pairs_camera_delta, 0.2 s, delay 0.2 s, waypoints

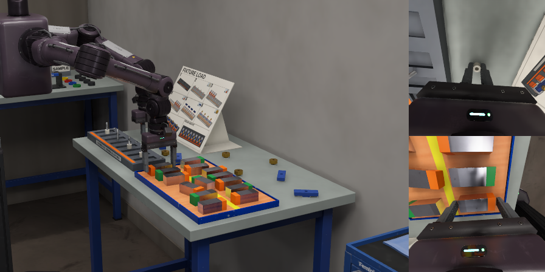R -152 103 2208, 0 96 28, -87 14 -47, 91. L -233 9 2623, 0 96 27, 87 -13 47, 17. Base. Camera 744, 0 -96 -28

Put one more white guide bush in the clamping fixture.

R: position x=+1 y=-1 z=+0 rotation rx=+0.2 ry=-0.5 rz=+0.0 | L: position x=-12 y=-24 z=-15 rotation rx=+0.1 ry=+0.9 rz=+0.2 grip=-17 | base forward=+0 left=+0 turn_left=+0.0
